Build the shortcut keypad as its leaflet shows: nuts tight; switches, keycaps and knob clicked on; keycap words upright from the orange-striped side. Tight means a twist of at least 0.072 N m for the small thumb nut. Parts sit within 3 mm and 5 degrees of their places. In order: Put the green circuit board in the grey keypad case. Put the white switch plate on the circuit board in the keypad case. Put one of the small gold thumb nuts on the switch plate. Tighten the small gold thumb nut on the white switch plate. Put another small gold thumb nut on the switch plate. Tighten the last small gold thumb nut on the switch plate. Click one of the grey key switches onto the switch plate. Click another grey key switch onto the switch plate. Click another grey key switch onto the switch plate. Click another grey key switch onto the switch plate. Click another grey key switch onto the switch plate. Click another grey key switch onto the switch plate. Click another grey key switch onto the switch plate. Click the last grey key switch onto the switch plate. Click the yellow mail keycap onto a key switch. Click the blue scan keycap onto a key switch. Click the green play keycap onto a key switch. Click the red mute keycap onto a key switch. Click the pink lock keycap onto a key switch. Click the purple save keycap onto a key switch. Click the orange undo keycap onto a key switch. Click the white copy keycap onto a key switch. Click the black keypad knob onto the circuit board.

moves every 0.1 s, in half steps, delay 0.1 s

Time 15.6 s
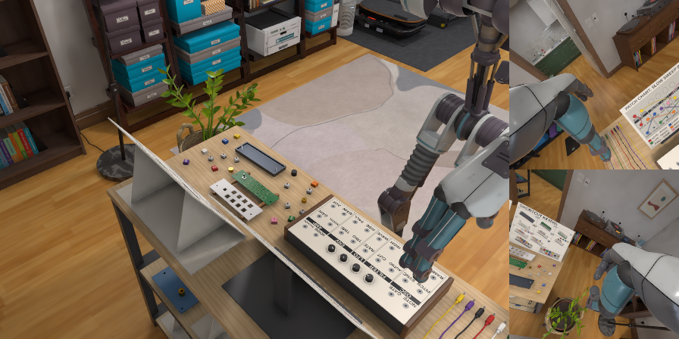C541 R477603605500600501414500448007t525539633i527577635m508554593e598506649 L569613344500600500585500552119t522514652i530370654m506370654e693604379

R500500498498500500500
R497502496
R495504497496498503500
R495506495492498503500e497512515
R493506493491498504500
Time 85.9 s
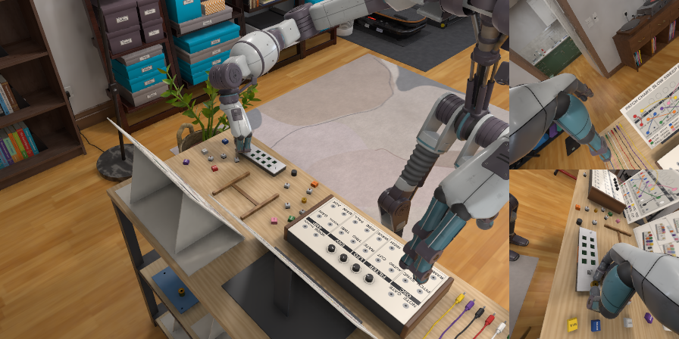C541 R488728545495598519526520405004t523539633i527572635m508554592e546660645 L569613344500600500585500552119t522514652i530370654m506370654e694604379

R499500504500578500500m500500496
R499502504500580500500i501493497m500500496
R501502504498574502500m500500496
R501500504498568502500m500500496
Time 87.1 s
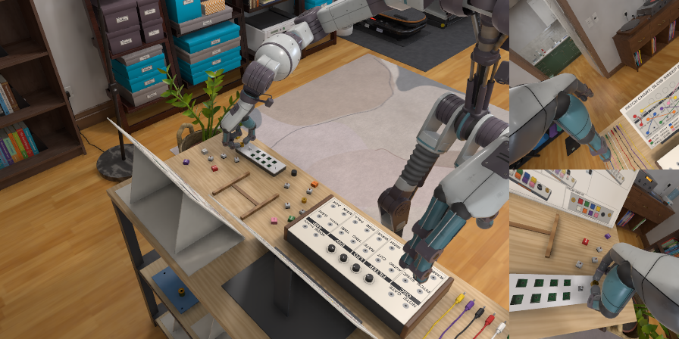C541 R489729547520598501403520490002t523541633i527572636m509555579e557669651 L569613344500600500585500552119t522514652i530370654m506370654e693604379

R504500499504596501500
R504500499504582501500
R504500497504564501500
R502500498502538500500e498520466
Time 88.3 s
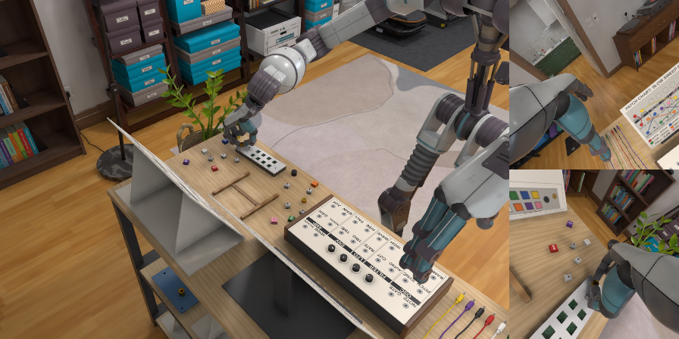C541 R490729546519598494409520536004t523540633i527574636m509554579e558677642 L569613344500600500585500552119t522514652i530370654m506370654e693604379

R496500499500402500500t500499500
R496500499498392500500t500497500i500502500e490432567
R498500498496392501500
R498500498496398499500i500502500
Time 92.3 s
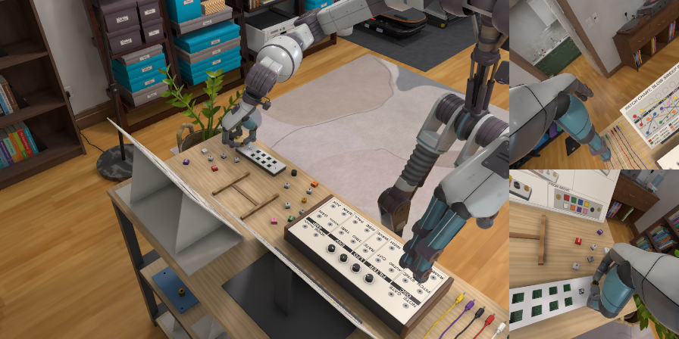C541 R489729547520598498402520506003t524541633i527572636m509555579e557670649 L569613344500600500585500552119t522514652i530370654m506370654e693604379

R504500499502584500500
R504500499504566501500
R504500497504538501500
R502500498
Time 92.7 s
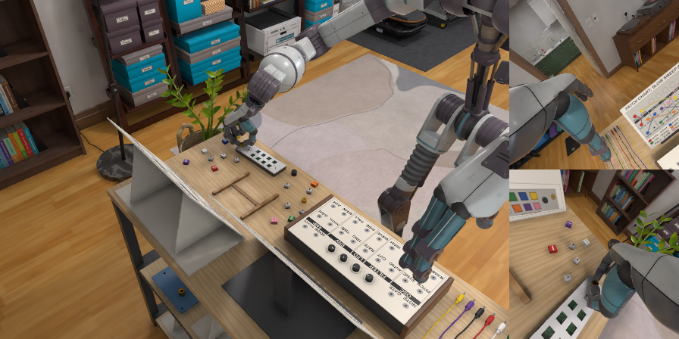C541 R490729546516598490416519550003t524541633i527572636m509555579e558679639 L569613344500600500585500552119t522514652i530370654m506370654e693604379

hold
hold
R500500498502498498500t500502500i501496498
R500500498500492498500t500499500i500499500
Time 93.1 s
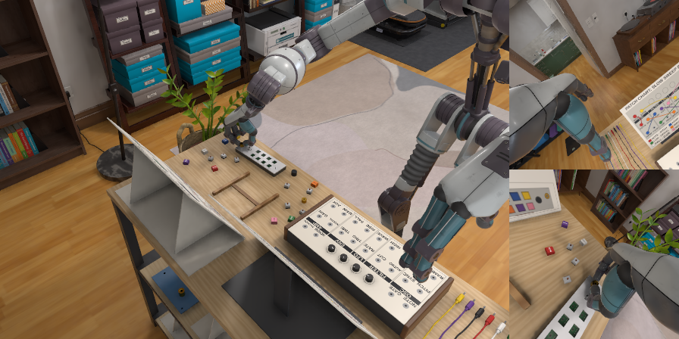C541 R490729546516598491416519551003t524541633i527572636m509555579e558679639 L569613344500600500585500552119t522514652i530370654m506370654e693604379

R500500498500476500500i500501500
R500502500500454500500e495468538
R498502498500424500500t500499500i500501500
R496500499500402500500t500498500i500501500
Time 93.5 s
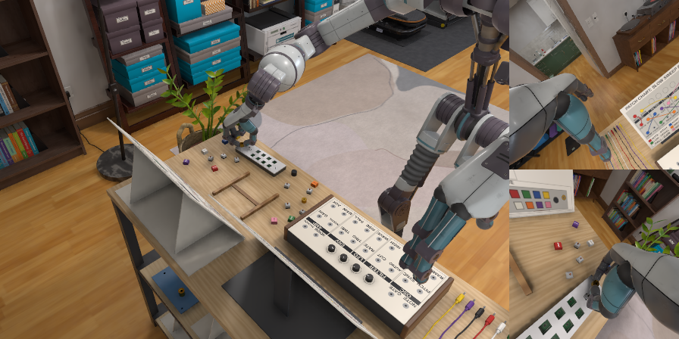C541 R490729546519598495407519530005t524540633i527574637m509555579e557676642 L569613344500600500585500552119t522514652i530370654m506370654e693604379

R496500499498392500500t500497500i500503500
R498500498496390499500t500497500
R497500496496396499500t500499500
R497500496496406499500t500501500i499502500
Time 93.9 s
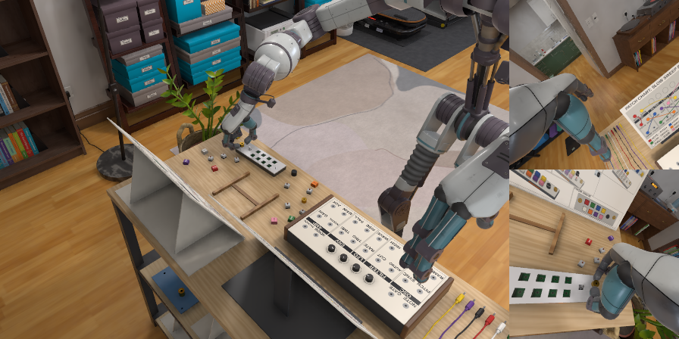C541 R489729546518598510411520458009t524537633i527576636m509555579e555664653 L569613344500600500585500552119t522514652i530370654m506370654e693604379

R497502496496418499500t500502500
R498500498498428498500t500502500
R498500498498434498500
R500500498498438498500
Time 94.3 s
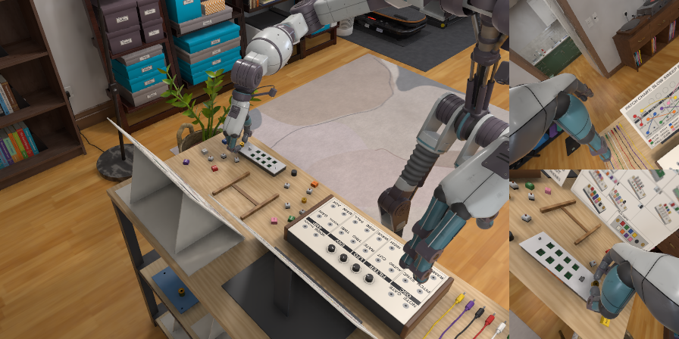C541 R488728546509598518453520414008t524539633i526577636m509555579e552657655 L569613344500600500585500552119t522514652i530370654m506370654e693604379

R500500498498438498500i500499500
R499500496500434498500
R501502496500426498500
R501500496500422500500
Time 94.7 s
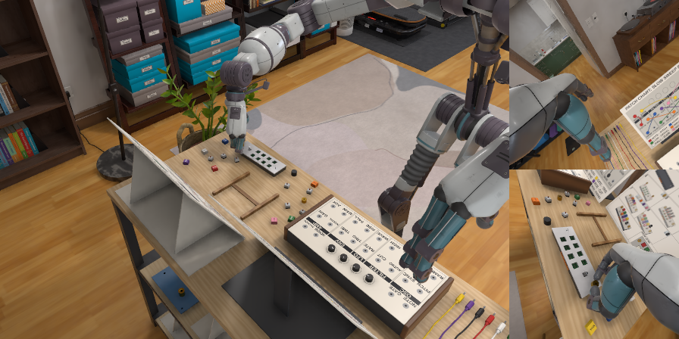C541 R488729545501598520497520402007t524539633i526576636m509555579e548657651 L569613344500600500585500552119t522514652i530370654m506370654e693604379

R502500498500424500500
R502500498502434498500e475500462
R500500498502460498500
R500500498
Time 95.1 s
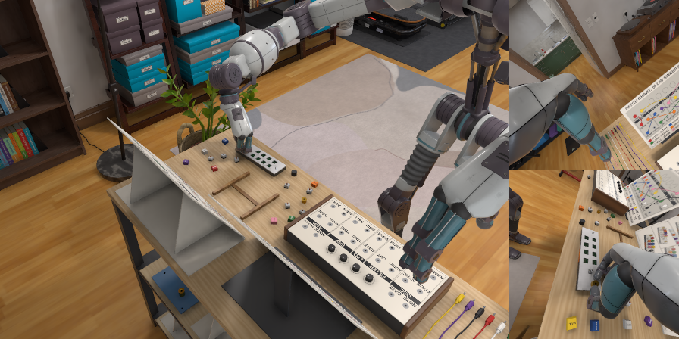C541 R488728545492598517539519410007t524539633i526576636m509555579e544657644 L569613344500600500585500552119t522514652i530370654m506370654e693604379

hold
Rt500501499
Rt501500500i500497499m500499514
Rt500499500i501494499
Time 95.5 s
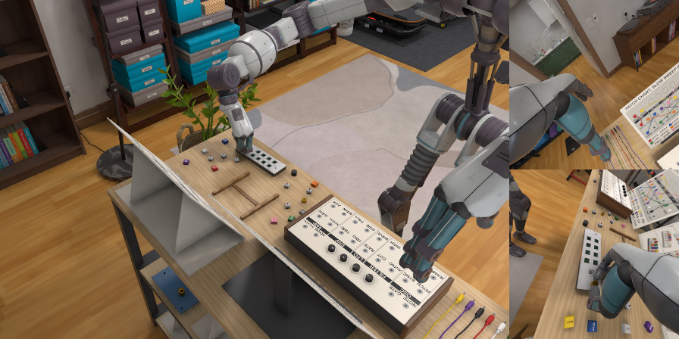C541 R488728545492598518540519410006t524539633i526576636m509555582e544657644 L569613344500600500585500552119t522514652i530370654m506370654e693604379

R500500500500502500500
R500500500500506500500i501495500
R500500502500514500500t500503500i500500499
R500500502500530500500t501505499i501498498m500500497
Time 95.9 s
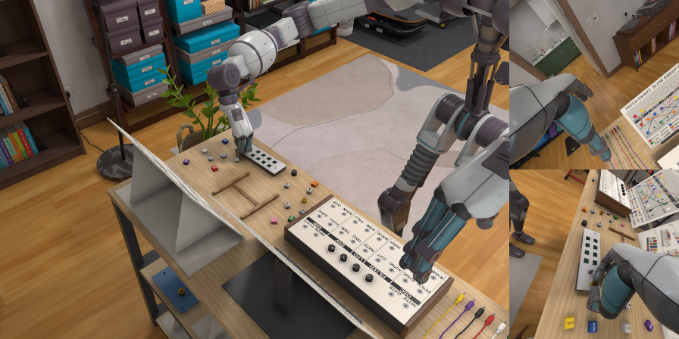C541 R488728545493598518536519409005t524538633i527571636m509554593e544657645 L569613344500600500585500552119t522514652i530370654m506370654e693604379

R498502502500548500500t501508498i501496497m500499496
R498502502500566500500
R499500504500578500500i500494498m500500496
R501500504498578500500m500500496
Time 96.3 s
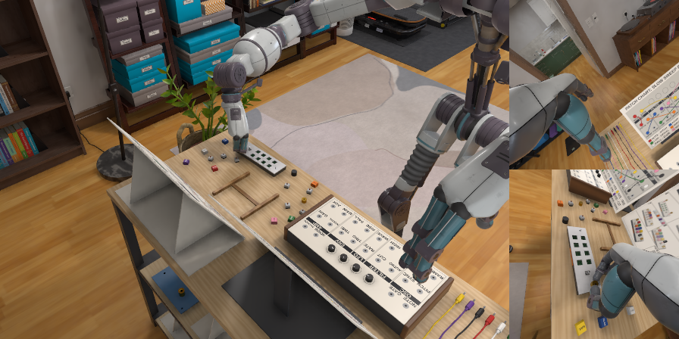C541 R488728545500598520502520402003t524540633i527572635m509554589e547657649 L569613344500600500585500552119t522514652i530370654m506370654e693604379

R501502504498572502500m500500496
R501502504500568502500i501494497m500500496
R501502504500566500500
R501502504500568500500m500500496
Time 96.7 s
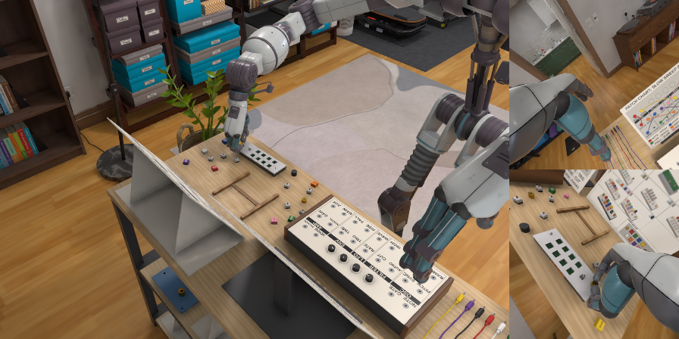C541 R488728546511598517449520416002t524541633i527572636m509554584e551657655 L569613344500600500585500552119t522514652i530370654m506370654e693604379

R503502504500572502500
R503502504500582502500m500500497e514520500
R505502503500590502500
R505502503502596502500m500501498
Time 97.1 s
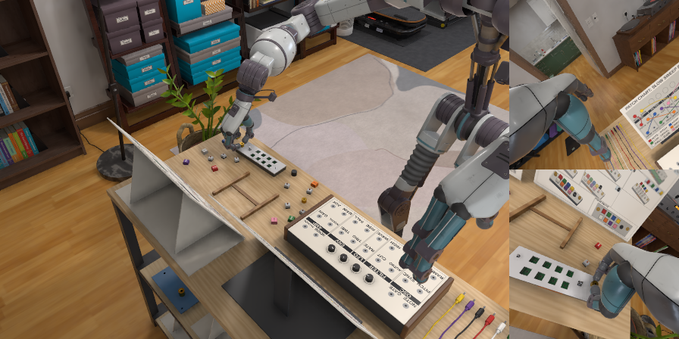C541 R488728546517598510416520449002t524541633i527572636m509554581e554659656 L569613344500600500585500552119t522514652i530370654m506370654e693604379

R504502501502598500500
R506502501502600500500
R506502501502598502500e504556440
R506502499502584502500
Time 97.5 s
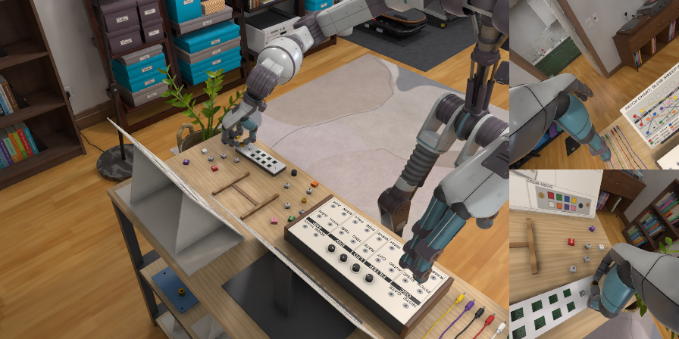C541 R489728547520598497403520515003t524541633i527573636m509555579e556669649 L569613344500600500585500552119t522514652i530370654m506370654e693604379

R506502497504564499500
R504502497504538499500
hold
hold
